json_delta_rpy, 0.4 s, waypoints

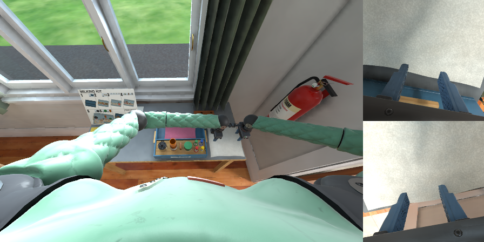R 525 -434 62, 0 0 -100, 100 0 0, 49. L 523 -253 63, 0 0 -100, -100 0 0, 49. Base. Head 0 57. Camera 132 -8 902, 54 0 -84, 0 -100 -1

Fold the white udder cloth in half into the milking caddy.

{"right": {"position": {"x": -2.3, "y": -1.1, "z": -45.7}, "rotation": {"roll": 0.1, "pitch": 0.1, "yaw": 0.5}}, "left": {"position": {"x": -2.2, "y": -1.6, "z": -45.7}, "rotation": {"roll": -0.1, "pitch": -0.1, "yaw": 0.0}}, "head": {"pan": 0.1, "tilt": 0.0}}
